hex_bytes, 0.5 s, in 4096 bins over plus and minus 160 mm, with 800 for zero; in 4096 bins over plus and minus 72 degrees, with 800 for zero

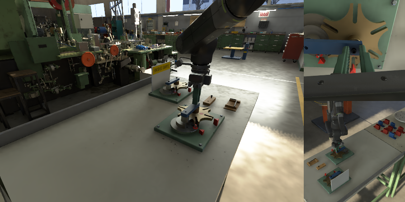R 181 276 580, 0 100 0, 51 0 86, 17. Base. Camera 376, 0 43 90, 100 1 0

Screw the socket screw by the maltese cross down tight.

8008017FC7F97FE15CD7F800800800
